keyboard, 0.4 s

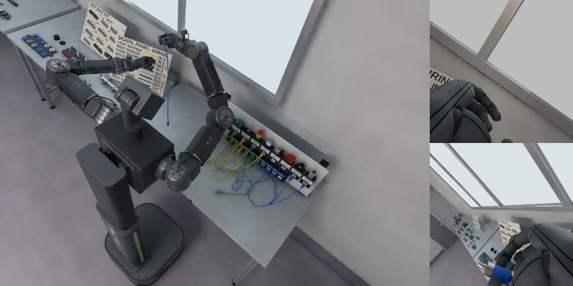R -153 730 1093, -98 20 2, 5 16 99, 5, tips 17 25 91, 17 46 93, 5 38 53, -8 36 47, -18 35 43. L -201 1001 1257, 96 26 -9, -10 0 -100, 14, tips 14 -21 91, 14 -58 91, 5 -37 62, -8 -33 56, -18 -33 50. Base. Camera 1390, 10 79 60, 99 -13 0

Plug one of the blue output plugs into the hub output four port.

R> x5
